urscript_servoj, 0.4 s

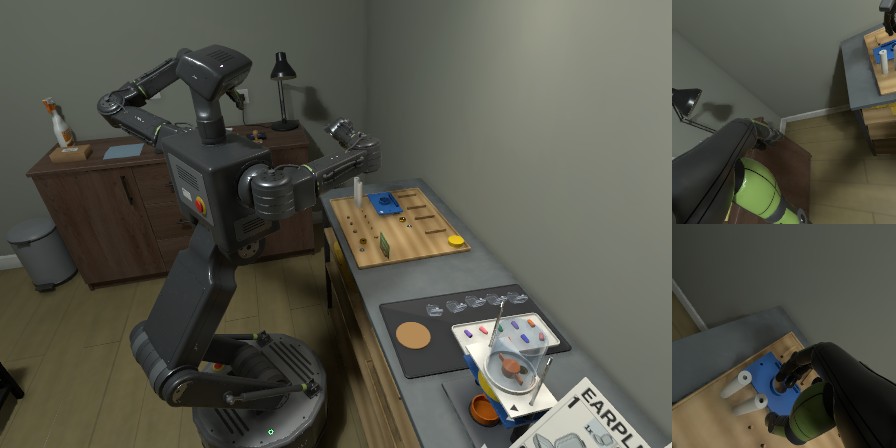R joints 90 1 -95 66 56 -76 78, 605 55 167, -1 -1 -100, 99 -13 -1, 38, tips 15 20 124, 23 73 126, 6 73 126, -10 40 66, -21 39 60. L joints 62 114 -34 112 108 -76 7, 314 484 384, 0 0 -100, -100 0 0, 96, tips 15 12 123, 21 -106 124, 4 -106 125, -13 -107 122, -28 -104 102. Torso joints 392. Base. Camera -375 -891 815, 56 62 -55, 73 -68 -3
servoj([1.5699, 0.0125, -1.6596, 1.1450, 0.9811, -1.3274, 1.3664]) # right
rq_move(155) # right
set_thumb([0.015, 0.020, 0.124]) # right
set_index([0.023, 0.073, 0.126]) # right
set_middle([0.006, 0.073, 0.126]) # right
set_ring([-0.010, 0.040, 0.066]) # right
set_little([-0.021, 0.039, 0.060]) # right
servoj([1.0810, 1.9983, -0.5947, 1.9493, 1.8922, -1.3246, 0.1241]) # left
rq_move(0) # left
set_thumb([0.015, 0.012, 0.123]) # left
set_index([0.021, -0.106, 0.124]) # left
set_middle([0.004, -0.106, 0.125]) # left
set_ring([-0.013, -0.107, 0.122]) # left
set_little([-0.028, -0.104, 0.102]) # left
set_torso([0.392])
set_base([0.000, 0.000, 0.0000])

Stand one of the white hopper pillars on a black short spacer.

servoj([1.5412, -0.0121, -1.6927, 1.1065, 0.9639, -1.2798, 1.3812]) # right
set_thumb([0.015, 0.020, 0.125]) # right
set_ring([-0.010, 0.040, 0.065]) # right
servoj([1.0835, 2.0001, -0.6013, 1.9515, 1.8922, -1.3200, 0.1231]) # left
set_torso([0.393])
set_base([0.000, 0.000, -0.0001])
